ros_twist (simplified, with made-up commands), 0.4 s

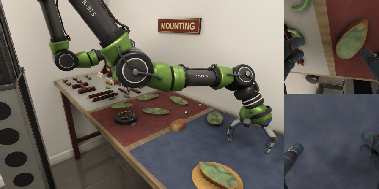R 619 -435 64, 0 1 -100, -41 91 1, 93, tips 0 -55 145, 12 55 146, -12 55 146. L 402 215 104, -20 17 -97, -2 -99 -17, 92, tips 0 55 145, 12 -54 147, -12 -54 147. Base. Camera 72 -773 480, 38 85 -38, 91 -42 -4

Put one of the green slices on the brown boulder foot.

right_twist: {linear: {x: 0.002, y: 0.016, z: 0.006}, angular: {x: -0.01, y: 0.00, z: 0.00}}
right_gripper: {position: 0.093}
right_thumb: {thumb_x: 0.000, thumb_y: 0.000, thumb_z: 0.000}
right_index: {index_x: 0.000, index_y: 0.000, index_z: 0.000}
right_middle: {middle_x: 0.000, middle_y: 0.000, middle_z: 0.000}
left_twist: {linear: {x: 0.003, y: 0.016, z: -0.004}, angular: {x: -0.01, y: 0.00, z: 0.00}}
left_gripper: {position: 0.092}
left_thumb: {thumb_x: 0.000, thumb_y: 0.000, thumb_z: 0.000}
left_index: {index_x: 0.000, index_y: 0.000, index_z: 0.000}
left_middle: {middle_x: 0.000, middle_y: 0.000, middle_z: 0.000}
cmd_vel: {linear: {x: -0.003, y: 0.224}, angular: {z: 0.388}}
